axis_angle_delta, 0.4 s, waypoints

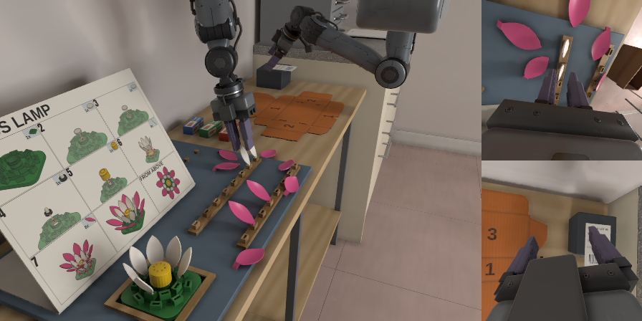R 494 -309 133, 60 -11 -79, 27 -90 33, 94. L 278 313 82, -25 -2 -97, -97 -8 25, 23. Base. Camera -158 1121 512, 43 -78 -46, -88 -48 0

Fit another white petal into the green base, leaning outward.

right position: 0.0 0.0 0.0
left position: -0.2 0.0 -0.7; gripper: 0.0
base: 0.0 0.0 0.0
